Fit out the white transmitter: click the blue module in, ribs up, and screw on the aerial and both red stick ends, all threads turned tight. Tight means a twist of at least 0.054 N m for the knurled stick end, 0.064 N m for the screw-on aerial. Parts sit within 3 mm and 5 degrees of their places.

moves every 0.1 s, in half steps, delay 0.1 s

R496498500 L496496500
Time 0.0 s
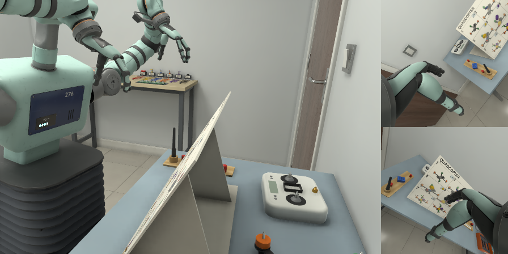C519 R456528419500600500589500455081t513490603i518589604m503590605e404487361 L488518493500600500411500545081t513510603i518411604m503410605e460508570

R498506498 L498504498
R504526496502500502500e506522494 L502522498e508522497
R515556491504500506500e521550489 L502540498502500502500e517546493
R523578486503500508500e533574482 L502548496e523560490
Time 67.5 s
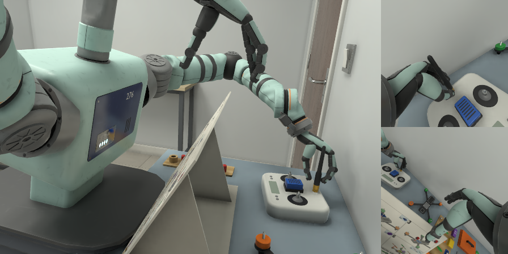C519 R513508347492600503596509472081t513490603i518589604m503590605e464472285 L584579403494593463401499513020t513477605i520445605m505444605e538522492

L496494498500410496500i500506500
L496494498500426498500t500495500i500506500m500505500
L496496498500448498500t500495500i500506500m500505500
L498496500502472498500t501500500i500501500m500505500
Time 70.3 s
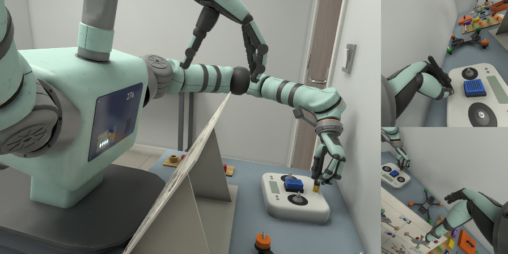C519 R513508347492600503596509472081t513490603i518589604m503590605e464472285 L585579403466593485458499591015t512474604i521447606m505446605e542531485

L496496506500414498500t501503500
L492496503500416500500i499499500m500499500
L492496501498420500500t500501500
L494496500498418500500
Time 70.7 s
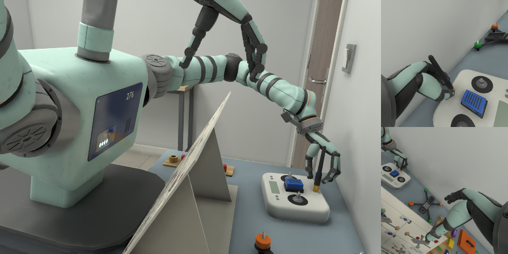C519 R513508347492600503596509472081t513490603i518589604m503590605e464472285 L584579404481593468413499548020t513477604i520444605m505444605e537522493

L496496500500414500500t500499500i500501500m500501500
L496494500500410498500t500495500i500504500m500504500
L496494498500406498500i500504500e534506448
L496494498500420496500t500496500i500504500m500504500
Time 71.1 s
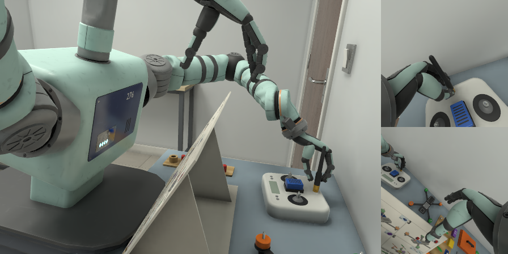C519 R513508347492600503596509472081t513490603i518589604m503590605e464472285 L584579403505593462401499484014t513474604i520447605m505447605e541522487

L496494498502440496500t500496500i500505500m500504500
L498496500502466500500t500498500m500504500
L500498500502486500500t500501500i500505500m500504500
Li500499500m500504500
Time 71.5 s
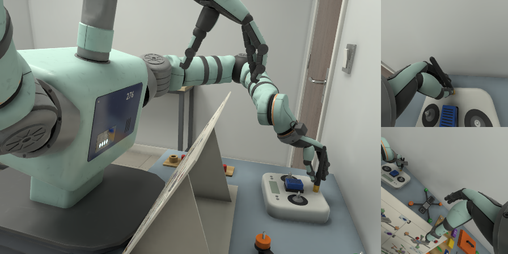C519 R513508347492600503596509472081t513490603i518589604m503590605e464472285 L584578403517593466410500456010t512473605i521451606m505451605e545523480

Lm500504500
L498498500500502500500m500505500
L500498500500520500500t501496499i499503499m500500499
L502498500500544500500t501492498i499505499m500502498
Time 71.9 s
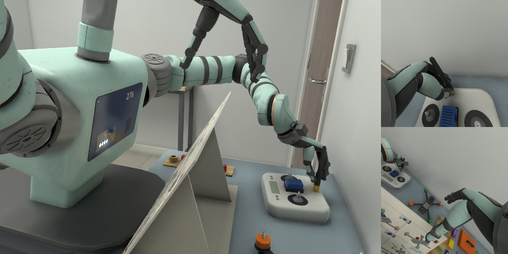C519 R513508347492600503596509472081t513490603i518589604m503590605e464472285 L584578403515593465408500461010t512474605i520450605m505454606e544523482

L502500500500566502500t501488496i499507498m500504497
L504500500500584502500t501488497e471492548
L504500500500590500500t501488496i499506498m500506497
L502500500500588500500t501487496m500507497
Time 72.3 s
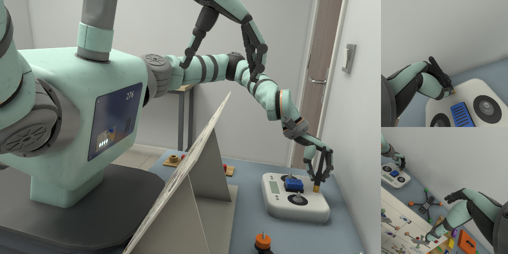C519 R513508347492600503596509472081t513490603i518589604m503590605e464472285 L585579403492593464402499519007t513471604i520451605m505452605e538521491

L502500498500582500500t501488496i498507498
L504498498498578500500e509526491
L502498496498580500500
L502498496498588500500
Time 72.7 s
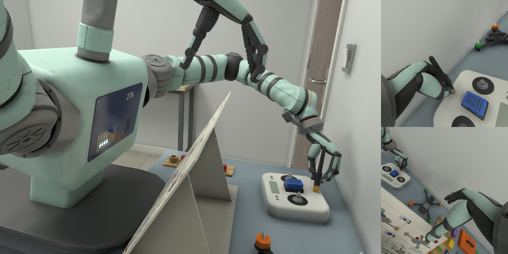C519 R513508347492600503596509472081t513490603i518589604m503590605e464472285 L585579403471593477437499578007t513471604i520451606m506452605e539525490

L500498496498590500500
L498498496498578500500
L496498496500558500500t500492498i499506498m499505498
L496498500502530500500t500498499i500502499m500502499
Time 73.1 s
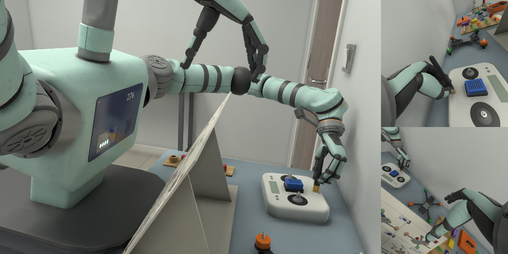C519 R513508347492600503596509472081t513490603i518589604m503590605e464472285 L585578403463593493483500599007t513471604i520451606m505453605e545533478

L496498502502506500500t500501500i500499500m500499500
L496498502500492500500t500501500i500498500m500498500
L496498502500484502500t500502500i499498500m500498500
L496498504500470500500t500503500i500498500m500497500
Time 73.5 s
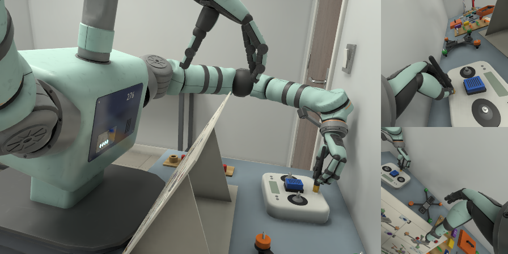C519 R513508347492600503596509472081t513490603i518589604m503590605e464472285 L585579403463593491476500597011t513473604i520448606m505451605e545533479

L496496504500454500500t500505500i500494500m500492500
L496496504500430500500i500496500
L496496504502414500500t500502500
L494496504500414498500m500499500
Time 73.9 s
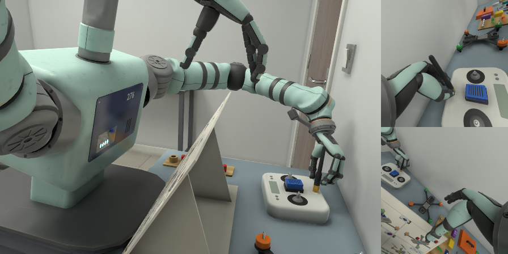C519 R513508347492600503596509472081t513490603i518589604m503590605e464472285 L585579403471593477434499576021t513477604i520444606m505443605e540527490

L492496503498418500500
L492496501498420500500
L496496500500418500500
L498496498500414498500t500496500i500507499m500505500
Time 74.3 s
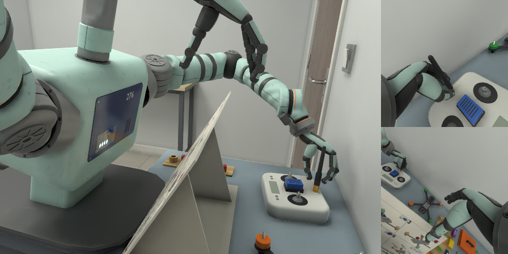C519 R513508347492600503596509472081t513490603i518589604m503590605e464472285 L584579403490593464403499524021t513477604i520444606m505444605e538521492

L496494500500408498500
L496494498500414498500t500496500i500506500m500505500e534504442
L496494498500432498500t500497500i500504500m500505500
L496496498502456498500t500501500i500505500m500505500
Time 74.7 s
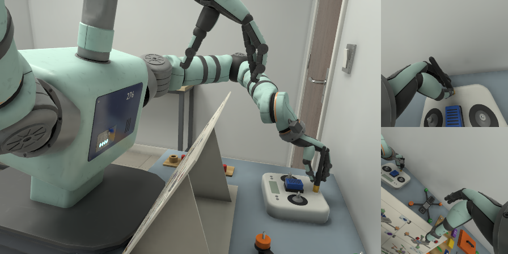C519 R513508347492600503596509472081t513490603i518589604m503590605e464472285 L584578403513592464407499464011t512474604i520451605m505450605e544522482

L498498500502480498500i500506500m500505500
Li499500500m500505500
Lt501495499i499502499m500501499
Lt501489497i499504498m500502498
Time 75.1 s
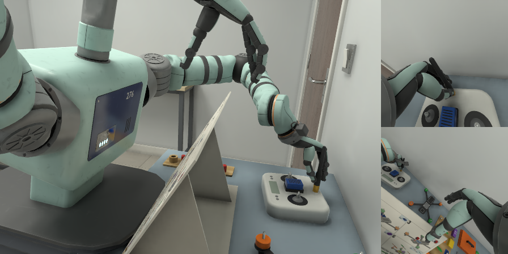C519 R513508347492600503596509472081t513490603i518589604m503590605e464472285 L585578403517593466410500456009t513474604i520453606m506453605e545522480

L498498500500510500500t501489497i499505498
L500498500500532502500m499503498
L502498502500558502500m499504498
L504500502500578500500t501491498i499505498
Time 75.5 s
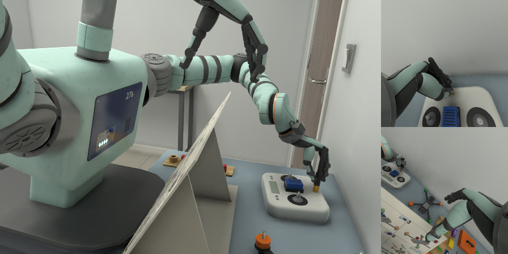C519 R513508347492600503596509472081t513490603i518589604m503590605e464472285 L585579403504593463401499486007t513473604i520453605m505453605e542522486

L504500502500588500500t501489497i499506498m500505498
L504500502500588500500t501488497i498507498m500506498
L504500500500584500500i498508497
L504500500500582500500m500507497
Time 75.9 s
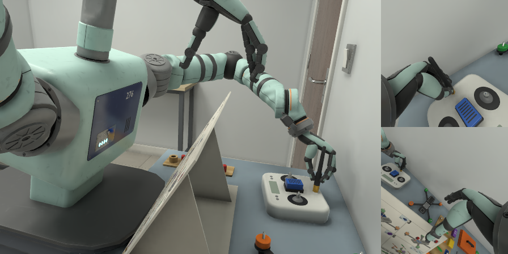C519 R513508347492600503596509472081t513490603i518589604m503590605e464472285 L585579403481593469413499549007t513472604i521452606m505452605e538521492

L506500498498580500500e513536485
L504500498498584500500t500489496
L502498498498590500500
L500498498498584500500
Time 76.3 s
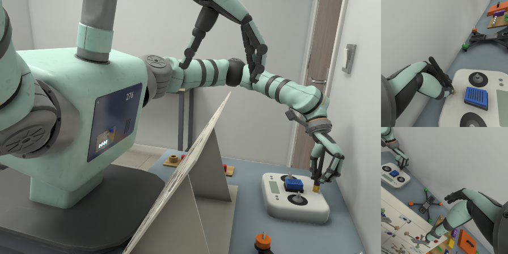C519 R513508347492600503596509472081t513490603i518589604m503590605e464472285 L585579403466593485460500592007t514472604i521452606m506452605e542530486

L498498498498568500500t499490496i498507497m499506497
L498498498500542500500t499496499i499503499m500503499
Lt500501500i500499500m501500500
L498498502500498500500t500501500m500499500
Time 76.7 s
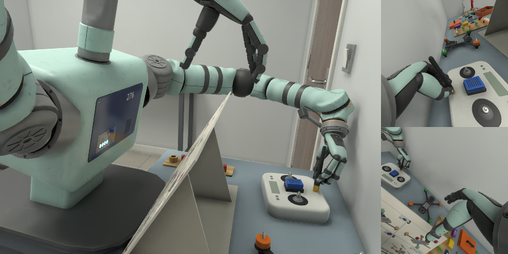C519 R513508347492600503596509472081t513490603i518589604m503590605e464472285 L585579403463593494484500599009t514473604i521451606m506452605e546533477

L496498504500488500500t500502500i500498500m500498500
L496498504500476500500t500502500i500498500m500497500
L496496502500462500500t500504500i500497500m500496500
L496496504500440500500t500504500i500493499m500492499
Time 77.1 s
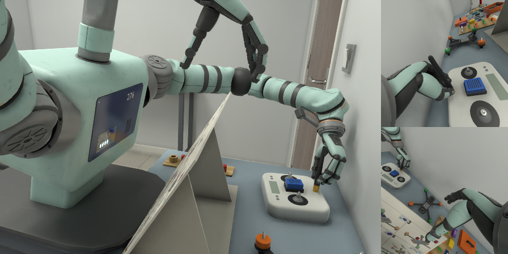C519 R513508347492600503596509472081t513490603i518589604m503590605e464472285 L585579403466593485461500592015t513476604i521448606m506448605e543532483

L496496506502418500500t500502501i499495500m500494500
L496496506500412500500t499501500i499497500m500497500
L494496502498418500500
L492496499500422500500
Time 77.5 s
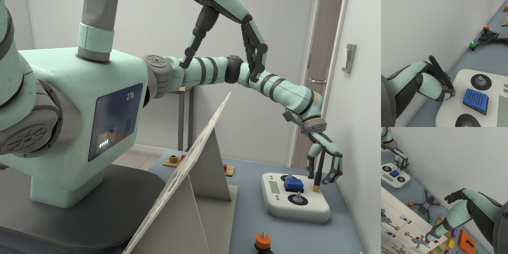C519 R513508347492600503596509472081t513490603i518589604m503590605e464472285 L585579404478593470418499557021t513477604i520444606m506444605e538522492

L494496500500420500500
L496496500498416498500t500498500i500504500m500503500
L496496500498410498500t500496500i500506500m500505500e522506465
L496494500500408498500i500506500m500505500
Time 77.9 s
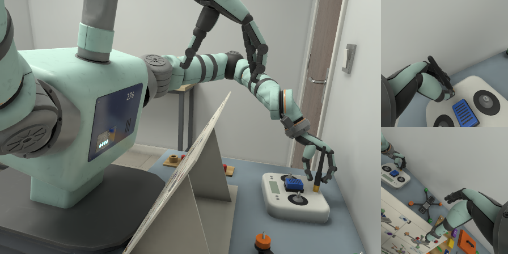C519 R513508347492600503596509472081t513490603i518589604m503590605e464472285 L584579403500593462400499498017t513476604i520447606m506446605e540521489

L496494498500424498500t500496500i500506500m500505500
L496496498502444498500t500497500i500506500m500505500
L498496500502470498500t500499500i500507499m500505500
L500498500502490500500t500501500i499502499m500505500
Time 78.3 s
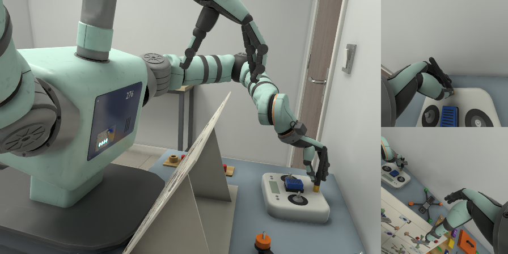C519 R513508347492600503596509472081t513490603i518589604m503590605e464472285 L585578403517592466410500456009t512474605i521453606m506452606e545522480

Lt501496499i499503499m500501499
Lt502489497i498504498m499502498
L498498500500504500500t502485496i498507498m499504497
L500498500500524500500m499505497
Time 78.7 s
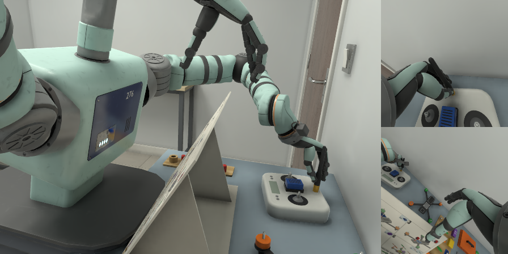C519 R513508347492600503596509472081t513490603i518589604m503590605e464472285 L585578403516593466410500457007t512473604i520453606m505453605e545522480

L502498502500548500500
L504500504500570500500t502487496i499507497m500506498
L504502502500586502500
L504500502500590502500e478486535
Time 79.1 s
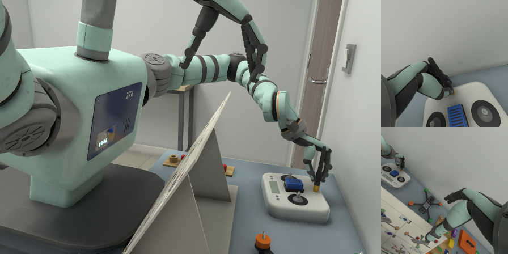C519 R513508347492600503596509472081t513490603i518589604m503590605e464472285 L585579403494593464401499514007t513472604i521453606m505452605e539522490

L502500500500586500500
L504500500500582498500
L504500500498580500500e509532491
L504500498498580500500
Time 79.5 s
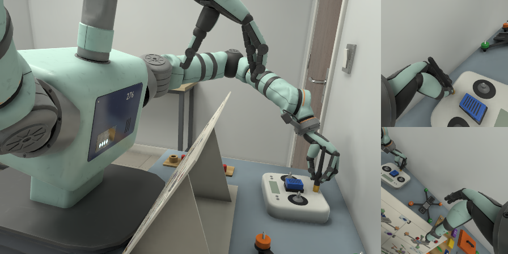C519 R513508347492600503596509472081t513490603i518589604m503590605e464472285 L585579403476593472422499563007t513472604i521453606m505452606e538522491

L502500496498588500500
L502498496498588500500
L500498496498576500500t499488496i497509497m500506497
L498498498500554500500t499493498i498506498m500504498
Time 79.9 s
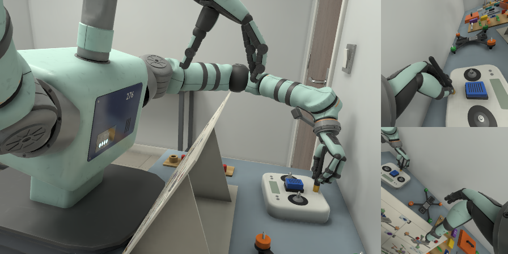C519 R513508347492600503596509472081t513490603i518589604m503590605e464472285 L586579403464593490473500596007t513472604i521452606m505452606e544532481

Lt500499500i500501500m500501500
L496498502500502500500t500501500i500499500m500499500
L496498504500492500500t500501500i500499500m500498500
L498498502500484500500t500502500i500498500m500498500
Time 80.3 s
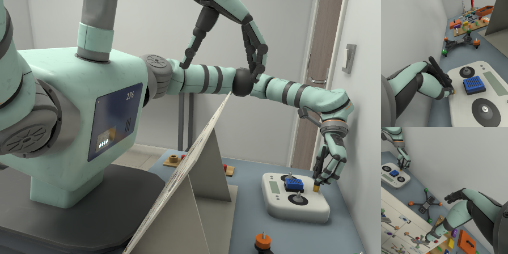C519 R513508347492600503596509472081t513490603i518589604m503590605e464472285 L585578403463593493481500598010t513473604i521450606m505451606e545533479

L498498502500468500500t500503500i500498500m500497500
L498498504500448500500t500506500i500492499m500493500
L496496506500426500500t500504500i499493499
L494496506500414500500t500502500i499496499
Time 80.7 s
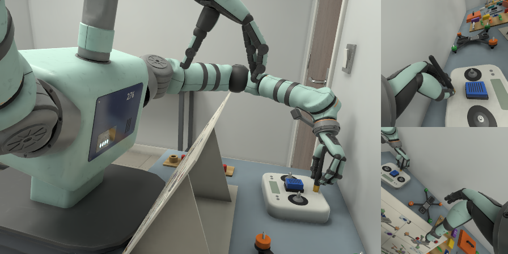C519 R513508347492600503596509472081t513490603i518589604m503590605e464472285 L586579403469593480445499584020t513477604i521444606m505445606e541529488

L492494503500416500500m500499500
L492496501500420500500
L494496500500420500500
L496496500498418498500m500502499
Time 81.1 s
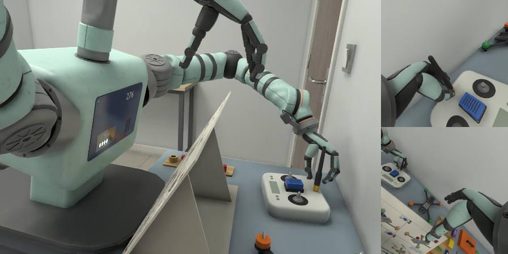C519 R513508347492600503596509472081t513490603i518589604m503590605e464472285 L584579404485593466407498536022t513478604i520443605m505444606e537520492

L496496500498412498500t500495500i500505500m500506499
L496494500500406498500e531506450
L496494498500416498500i500505500m500505500
L498496498500436498500t500496500i500505500m500504500
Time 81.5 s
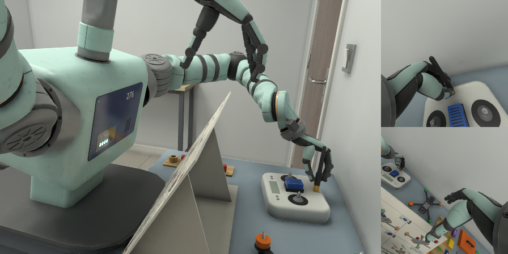C519 R513508347492600503596509472081t513490603i518589604m503590605e464472285 L585578404510592463404499472013t513474604i520448605m505449605e542521485

L498498498502462498500t500501500i500505500m500504500
L498496500502484500500t500501500i500505500m500504500
Li499505500
Lt500498500i499502500m500501500
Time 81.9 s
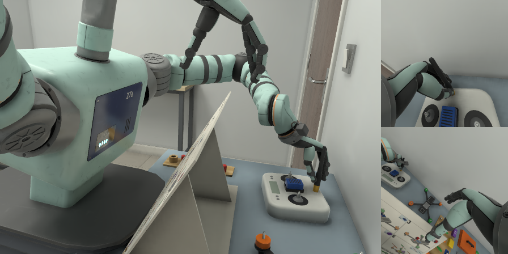C519 R513508347492600503596509472081t513490603i518589604m503590605e464472285 L585578403516593466410500456010t512475605i520453606m506453605e545522480

L498498500t501492498i499502499m500502499
Lt501487497i499504498m499504498
Lt502485495i499506497m499506497
L498498500
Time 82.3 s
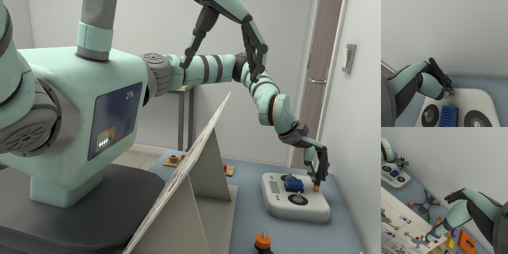C519 R513508347492600503596509472081t513490603i518589604m503590605e464472285 L585578403516593466410500456007t512472604i520453606m505453605e545522480

Li498507498m500507497
L498498500t502486496i498507498
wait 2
L498498500500524500500
L500500500500550500500
L500500500500572500500e473496550
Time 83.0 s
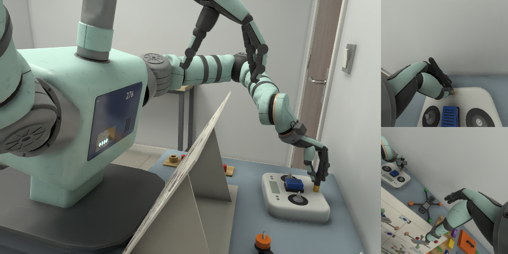C519 R513508347492600503596509472081t513490603i518589604m503590605e464472285 L585578403510593464404500473007t512472604i520453606m505453606e543522484

L500502500500588502500
L500502500500590500500
L500502500500584500500t502488496i498509497m499509496
L500502500500578500500
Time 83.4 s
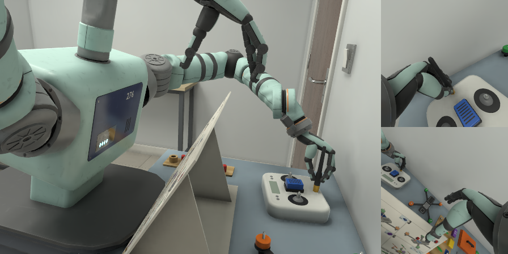C519 R513508347492600503596509472081t513490603i518589604m503590605e464472285 L585578403486593466407499537007t512471604i520452606m505451606e538519492

L502502498498576500500e509528491
L502502498500578500500
L500500498500586500500
L498500496498588500500
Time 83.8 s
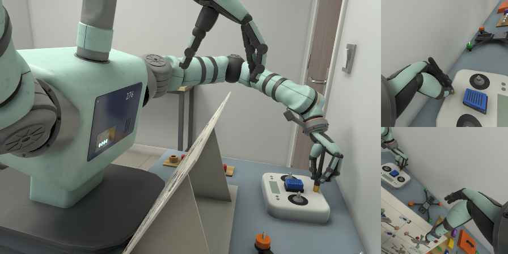C519 R513508347492600503596509472081t513490603i518589604m503590605e464472285 L585578403467593483451499587007t513471604i520452606m505452606e541527488

L496500496498578502500
L496500498498560502500t500492498i499506498m500506497
L496500500500532500500t500498499i500502499m500502499
L496500502500506498500t500501500i500499500m500499500
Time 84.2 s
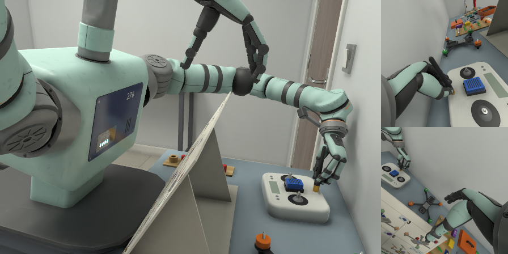C519 R513508347492600503596509472081t513490603i518589604m503590605e464472285 L585578403463593494484500599008t513473604i521452606m505452606e546533477

L496500502500492500500t500501500i499498500m500498500
L496500504500484500500t500502500i499498500m500497500
L496498504500472500500t500502500i500498500m500497500
L496498504500454500500t500506500i500492500m500492500
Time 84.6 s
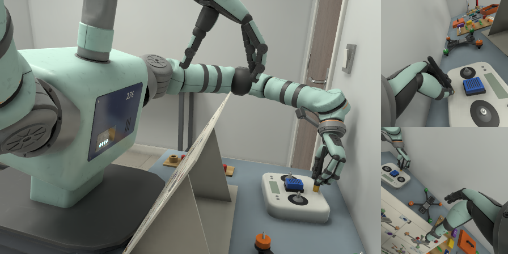C519 R513508347492600503596509472081t513490603i518589604m503590605e464472285 L585579403464593489472500596012t512474604i520449606m505449606e544532481

L496498504502430500500t500504500i500491499
L496496504502414500500t500502500i500495499m500496500
L494494504500414498500
L492494501498420498500i500501500
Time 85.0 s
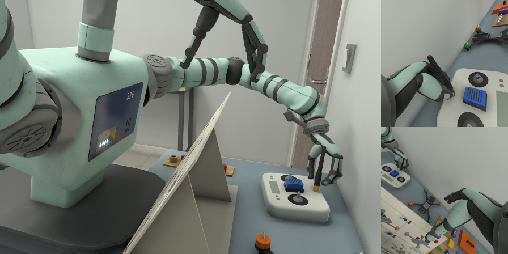C519 R513508347492600503596509472081t513490603i518589604m503590605e464472285 L585579404478593471419499558022t512478604i520443605m505443606e538522491

L492496499498422500500
L496498500500418500500e504512496
L498496500500412500500t500495500i500505500m500506500
L498494500498408498500
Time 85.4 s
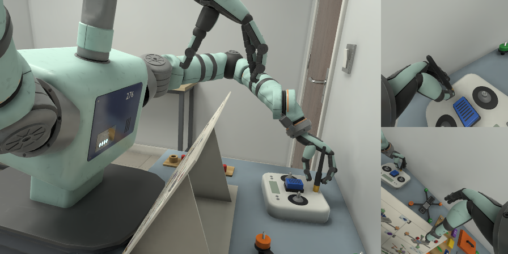C519 R513508347492600503596509472081t513490603i518589604m503590605e464472285 L584579403496593463400498508020t512477604i520444605m505444606e539522491

L496494500500414496500t500495500i500505500m500506499
L496496500502432498500t500495500i500506500m500506499
L496496498502454498500t500496500i500505500m500506500
Lt501500500i500506500
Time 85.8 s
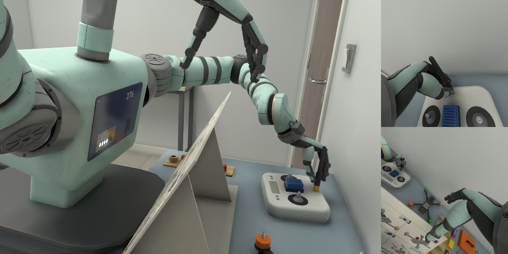C519 R513508347492600503596509472081t513490603i518589604m503590605e464472285 L584578403516593466409500458009t512472605i521450606m505451606e544524481

L498498500500494500500t501495499i499503499m500501499
L498498500t502490497i498504498m500503497
Lt502485495i498506497m500505496
L500498500502512500500t502489497i499505498m500504498
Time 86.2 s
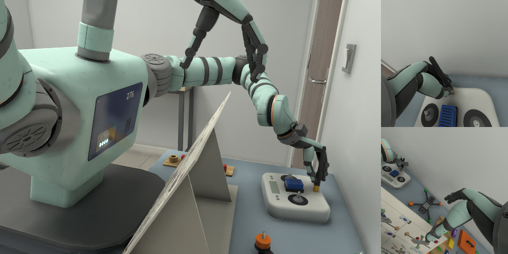C519 R513508347492600503596509472081t513490603i518589604m503590605e464472285 L584579403517592466410500456007t512471604i520451606m505451605e545524480

L502498500502534500500t502490497
L502498502500556502500t502489496m500505498
L504500502500578502500t502490497e470492552
L504500500500590500500t502489496
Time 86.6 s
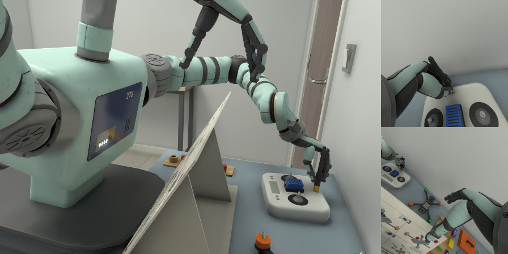C519 R513508347492600503596509472081t513490603i518589604m503590605e464472285 L584579403501593463400499495007t512471604i520451606m506451605e540523489

L502500500500588500500t502488496i498507498m499507497
L502500500500584500500t502487495i498507497m499508496
L504500498498580500500i498508497
L504500498498578500500e513542483
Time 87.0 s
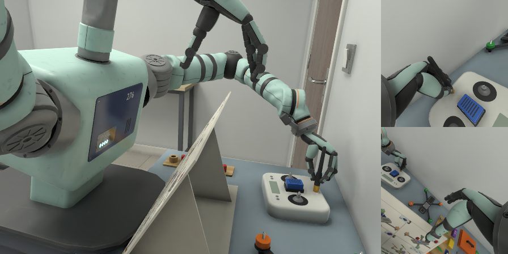C519 R513508347492600503596509472081t513490603i518589604m503590605e464472285 L585579403479593470417499556007t512470604i520451605m505451605e538522492

L502498496500584500500
L500498496498592502500
L500498494498584502500
L498498496498568500500
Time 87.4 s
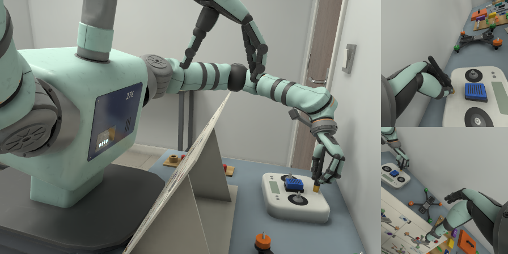C519 R513508347492600503596509472081t513490603i518589604m503590605e464472285 L585579403464593488467500594007t514470604i520451605m505452605e543532482

L496496498500542500500
L494496500500516500500
L494496500500504500500t498486495
hold
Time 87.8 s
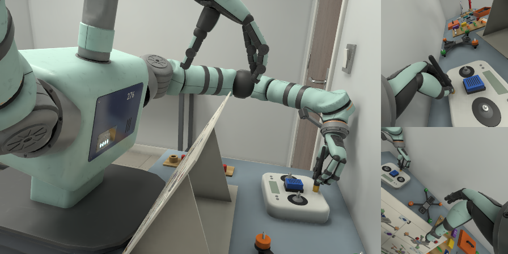C519 R513508347492600503596509472081t513490603i518589604m503590605e464472285 L585579403463593494486501599007t514471604i520451605m505452604e546534477

L496496500t498488496i499507498m500505498
L496496500500496500500t499495498i499503499m500502499
L496496500500492500500t501500500i500499500m500499500
L498496500502488500500t500501500
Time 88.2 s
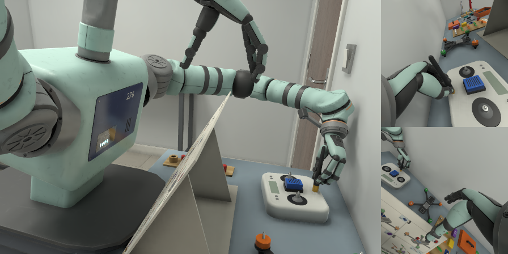C519 R513508347492600503596509472081t513490603i518589604m503590605e464472285 L585579403463593493483501599008t514472604i520450606m505452604e545534478

L498498502502484500500t500501500i500498500m500498500
L496498502502476500500t500502500i500498500m500497500
L498496502504466502500t500504500i500496500m500496500
L498496502508450507500i500495500m500495501
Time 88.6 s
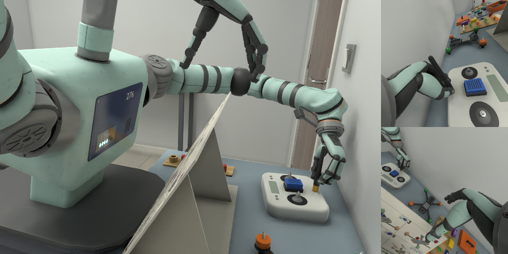C519 R513508347492600503596509472081t513490603i518589604m503590605e464472285 L585579403464592487460497592015t514475604i520446606m505448604e543532482

L496496502511432511500t499503500m501495501
L496496502511424513500i500498500
L496496504509422515500t499501500e491450513
L496496504505422516500
